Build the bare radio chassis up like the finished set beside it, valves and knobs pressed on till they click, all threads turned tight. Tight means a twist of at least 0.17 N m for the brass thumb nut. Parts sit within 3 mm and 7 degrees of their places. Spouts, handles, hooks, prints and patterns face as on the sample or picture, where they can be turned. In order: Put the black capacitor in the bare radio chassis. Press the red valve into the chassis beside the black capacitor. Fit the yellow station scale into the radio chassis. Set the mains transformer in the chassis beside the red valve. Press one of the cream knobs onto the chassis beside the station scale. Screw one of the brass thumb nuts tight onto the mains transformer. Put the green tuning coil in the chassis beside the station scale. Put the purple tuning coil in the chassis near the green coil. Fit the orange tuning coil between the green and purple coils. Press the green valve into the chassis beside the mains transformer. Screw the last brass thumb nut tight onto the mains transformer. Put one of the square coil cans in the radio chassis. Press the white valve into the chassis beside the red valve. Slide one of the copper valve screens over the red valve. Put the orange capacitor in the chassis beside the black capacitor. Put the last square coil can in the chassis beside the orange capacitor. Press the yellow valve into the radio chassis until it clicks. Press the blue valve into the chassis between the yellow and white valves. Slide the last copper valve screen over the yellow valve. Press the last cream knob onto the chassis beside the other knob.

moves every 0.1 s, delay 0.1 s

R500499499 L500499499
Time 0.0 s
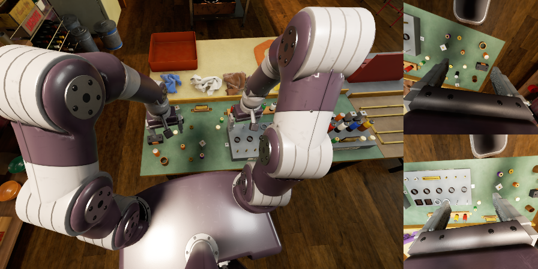C561 R541655339500600499402500478094e540538303 L467648328500600500402500479094e455539283 E488562

E509500
E529500
E547501
E549501
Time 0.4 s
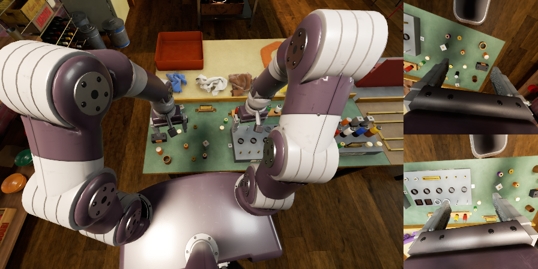C561 R551655335500600499401500488094e547538298 L476648331500600500401500489094e460539287 E493562

E534501
hold
hold
hold
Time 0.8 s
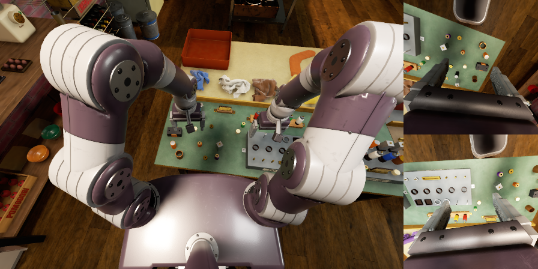C562 R563655328500600499400500499094e554538293 L488648333500600500400500500094e467539292 E500562

hold
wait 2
R499500499 L499501499
R499506499e500506500 L499506499e500506500
R499514499e500515499 L499514499e500515499
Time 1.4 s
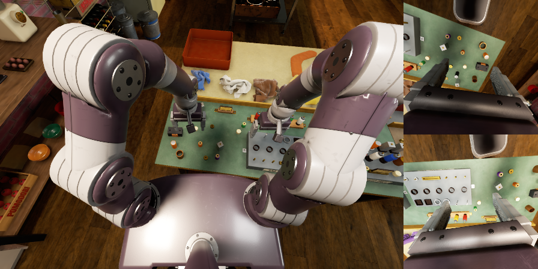C562 R563655328500600499400500499094e554539293 L488648333500600500400500500094e467540292 E500562

R499521499e500521500 L499521499e500521500
R500524499e501523502 L500524499e501523502
R500525499e501523503 L500524499e501523502
R499522499e500522501 L499522499e500522500
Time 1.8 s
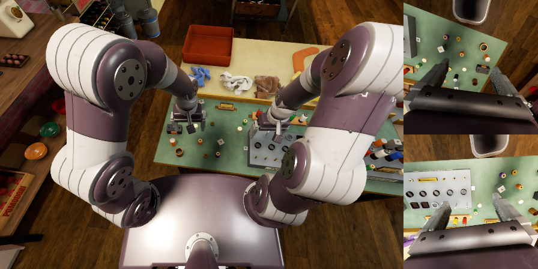C562 R563656328500600499400500499094e555539294 L488649333500600500400500500094e467540293 E500562

R499515499e499519496 L499516499e498519497
R499506498e499511494 L499507499e498512496
hold
hold
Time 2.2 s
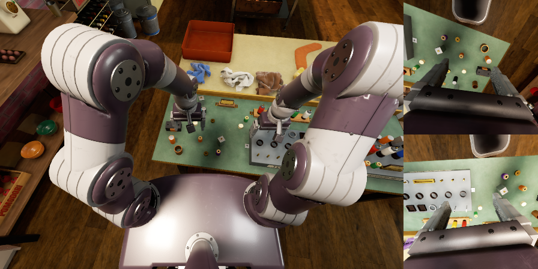C562 R563654328500600499400500499094e554538292 L488647333500600500400500500094e467539292 E500562

R500500500 L500500499
L500500499
hold
B502495494
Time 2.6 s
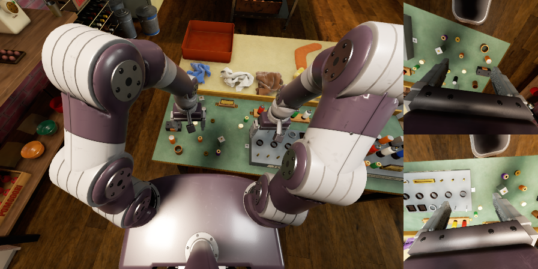C562 R563655328500600499400500499094e554538292 L488648333500600500400500500094e467539292 E500562

B505484482
B509470467
B512458454
B515450444
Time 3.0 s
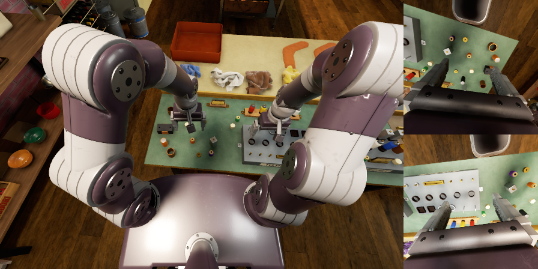C562 R564654328500600499400500499094e557538293 L489648333501600500400501500094e470539292 E500562

B516444437
B516442435
B515444437
B514449442
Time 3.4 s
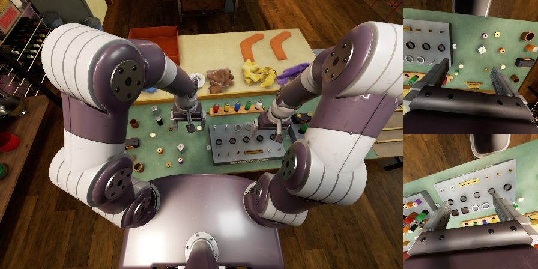C562 R562655327500600499400500499094e553538291 L487648332500600500400500500094e466539291 E500562

B512457451
B510468464
B506481478
B502493492
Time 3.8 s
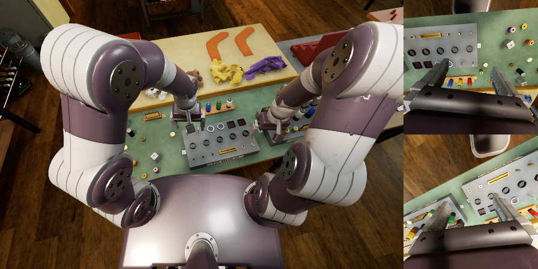C562 R561655327499600499400499499094e551538291 L486648332500600500400500500094e464539291 E500562

R495498498
hold
hold
hold
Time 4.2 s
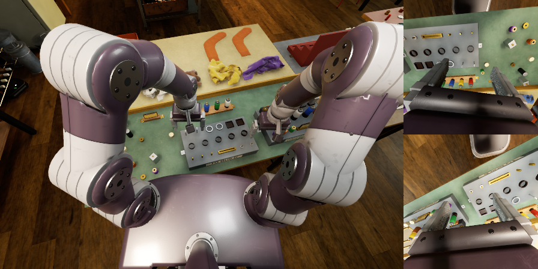C562 R563654328500600499400500499094e555538293 L488648333501600500400501500094e468539292 E500562

hold
hold
hold
R508500495 L489504502500499500460
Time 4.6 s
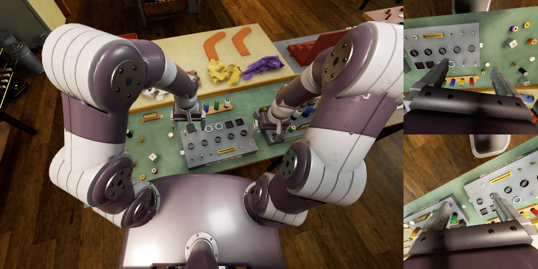C562 R563655328500600499400500499094e554538293 L488648333500600500400500500094e467539292 E500562

R521501492 L479510506500498500460
R533502489 L470516510500497500471
R542503487 L462520513500497500500
R547504485500500499500 L456522515501496500500
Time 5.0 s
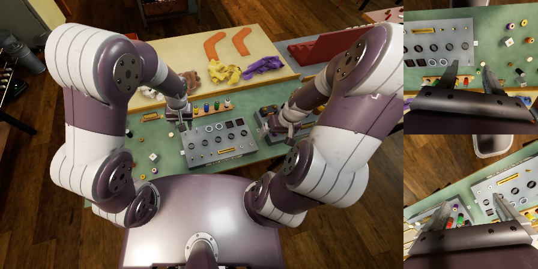C562 R576656324499600499400499499094e561539292 L476654338501600499400501497049e463542298 E500562

R550504483 L453524515501496501500
R551504482 L451524514501496501500
R551503483500501498500 L451524514501496501500
R546503484 L451524513501496501500
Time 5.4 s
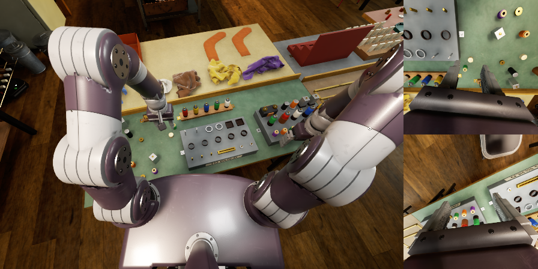C562 R598658318499600500400499500094e573542290 L455665345501600500400501490047e453549309 E500562

R540503486500500498500 L451524512500495501500
R530502489 L450524512500495501500
R520500492 L449524511501496501500
R509499496 L449524510501496501500
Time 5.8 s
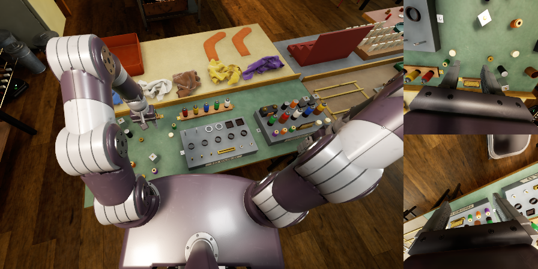C562 R611659313499600500400499500094e580545289 L434676350501600499401501484047e440559317 E500562

R502499498 L450524509501496501500
L450524508501496501500
L450523508501496501500
L454521506500496501500
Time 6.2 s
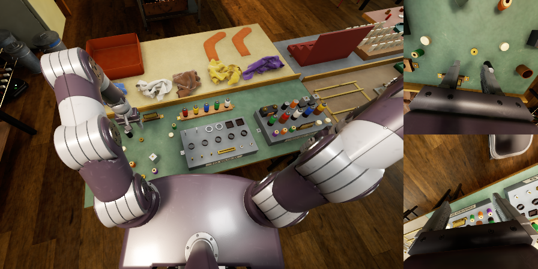C562 R612659313500600500400500500094e581545288 L413686355501600500403501478047e426570322 E500562

L460518505500497502500
L471513504501498502500
L481508502501498501500
L490504501
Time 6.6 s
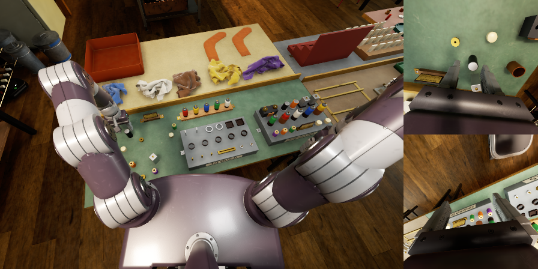C562 R612659313500600500400500500094e581545288 L400693357501600500403501474047e418578323 E500562

hold
L499499499
hold
L500499499
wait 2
R500499498
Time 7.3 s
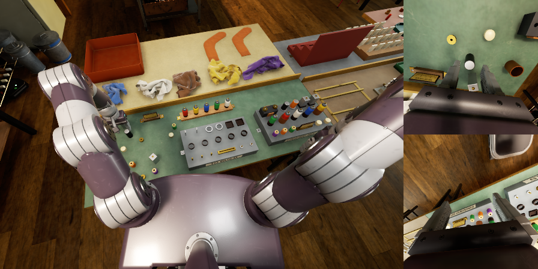C562 R612659313500600500400500500094e581545288 L399693357500600500404500474047e417579323 E500562

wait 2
R500499499
L500499499
L500502501
L500509504
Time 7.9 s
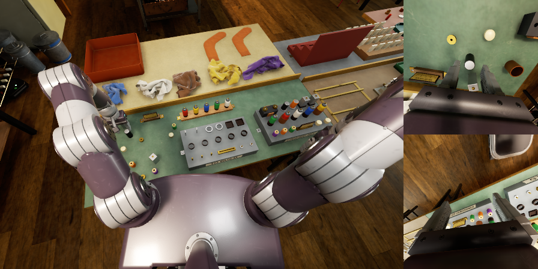C562 R612659313500600500400500500094e581545288 L399693357500600500404500474047e417579323 E500562

L499517506
L499523504
L500522501
L501517499
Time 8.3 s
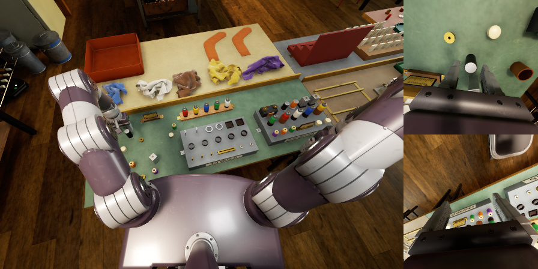C562 R612659313500600500400500500094e581545288 L399702359500600500404500474047e416588326 E500562

L500510499
hold
hold
L500499499500500500460
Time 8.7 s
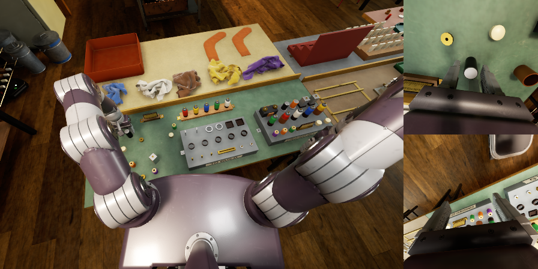C562 R612659313500600500400500500094e581545288 L399705359500600500404500474047e416590327 E500562

L500499499500500500460
L500499499500500500460
L500499499500500500490
L500499499500500500490
L500499499500500500490
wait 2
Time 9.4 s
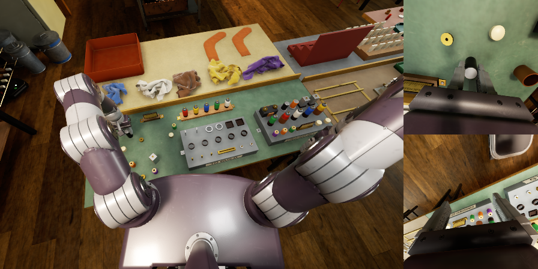C562 R612659313500600500400500500094e581545288 L399705359500600500404500474028e416590327 E500562

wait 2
L503489499
L507480500
L516479500
L526482499
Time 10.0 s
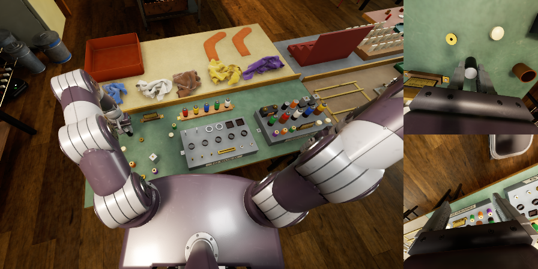C562 R612659313500600500400500500094e581545288 L403699359500600500404500474028e419584326 E500562

L538484500
L546485500500500500500
L550486500
L552486500
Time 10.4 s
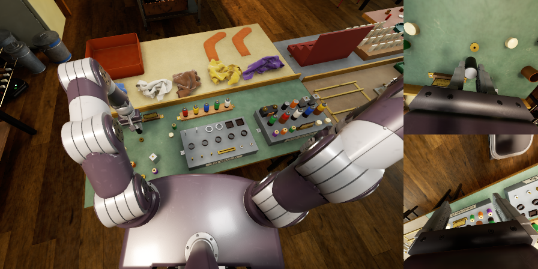C562 R612659313500600500400500500094e581545288 L421693359499600500404499473028e431576327 E500562

L552486500
L552486500
L551486500
L551486500
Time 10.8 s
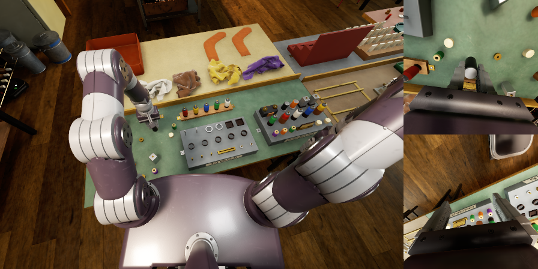C562 R612659313500600500400500500094e581545288 L444687360499600500404499474028e446569326 E500562

L552486500
L552486500
L551486500
L551486501
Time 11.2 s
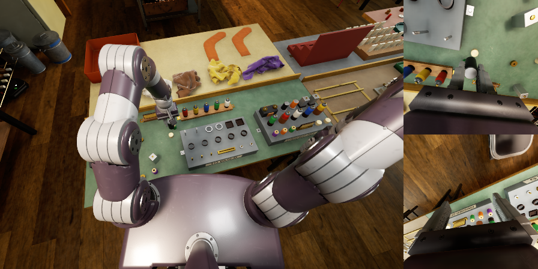C562 R612659313500600500400500500094e580545288 L466681360499600500404499474028e461566324 E500562

L552486500
L551487500
L548490501
L544494500
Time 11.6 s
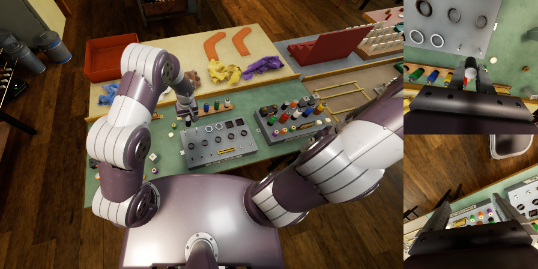C562 R612659313500600500400500500094e580545288 L488676360499600500404499474028e473565320 E500562

L535501500
L528506500
L527513500
L527517500
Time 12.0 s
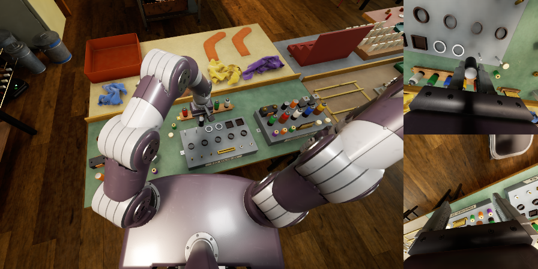C562 R612659313500600500400500500094e580545288 L503679360499600499404499474028e482569321 E500562

L522515500
L515510499
L507505499
hold
